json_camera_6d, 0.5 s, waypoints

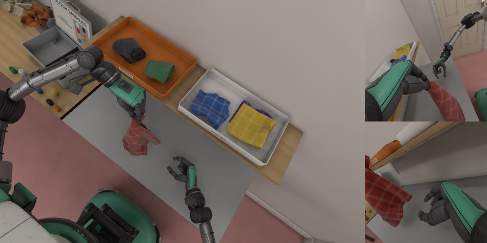R -39 176 808, -79 -32 52, 52 -80 31, 16, tips 15 25 124, 16 68 126, 6 43 74, -10 40 66, -21 39 59. L -156 -11 647, 1 66 75, -94 -25 23, 0, tips 14 -44 125, 16 -58 127, 6 -46 63, -10 -43 56, -22 -42 51. Base. Camera 978, 11 -39 -91
{"right": {"position": [-0.039, 0.176, 0.808], "rotation": [-0.319, -0.515, -0.795, 0.521, -0.796, 0.307], "gripper": 0.016, "thumb": [0.015, 0.025, 0.124], "index": [0.016, 0.068, 0.126], "middle": [0.006, 0.043, 0.074], "ring": [-0.010, 0.040, 0.066], "little": [-0.021, 0.039, 0.059]}, "left": {"position": [-0.156, -0.011, 0.647], "rotation": [-0.338, 0.709, -0.619, -0.941, -0.249, 0.230], "gripper": 0.000, "thumb": [0.014, -0.044, 0.125], "index": [0.016, -0.058, 0.127], "middle": [0.006, -0.046, 0.063], "ring": [-0.010, -0.043, 0.056], "little": [-0.022, -0.042, 0.051]}, "base": [0.000, 0.000, 0.000]}

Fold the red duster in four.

{"right": {"position": [-0.039, 0.176, 0.808], "rotation": [-0.318, -0.515, -0.796, 0.521, -0.796, 0.307], "gripper": 0.016, "thumb": [0.015, 0.025, 0.124], "index": [0.015, 0.068, 0.126], "middle": [0.006, 0.043, 0.074], "ring": [-0.010, 0.041, 0.065], "little": [-0.021, 0.039, 0.059]}, "left": {"position": [-0.158, -0.007, 0.648], "rotation": [-0.610, 0.652, -0.451, -0.790, -0.542, 0.285], "gripper": 0.001, "thumb": [0.019, -0.077, 0.110], "index": [0.023, -0.024, 0.111], "middle": [0.006, -0.046, 0.062], "ring": [-0.010, -0.044, 0.056], "little": [-0.022, -0.042, 0.051]}, "base": [0.000, 0.000, 0.000]}
